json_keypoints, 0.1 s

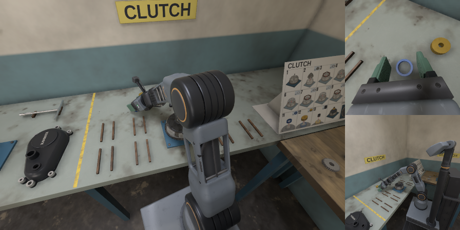R 596 88 37, 65 47 -59, 59 -81 0, 62. Base. Head -23 46. Camera 14 135 521, 64 -28 -72, -39 -92 0
{"arm": {"points": [517.5, 31.5, 108.0, 571.3, 121.6, 36.7, 619.8, 55.3, 36.8]}, "base": [0.0, 0.0, 0.000], "head": [-0.405, 0.799]}

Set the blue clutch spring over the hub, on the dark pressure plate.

{"arm": {"points": [517.5, 31.6, 96.9, 571.3, 121.6, 25.6, 619.8, 55.3, 25.7]}, "base": [-0.1, 0.0, 0.000]}
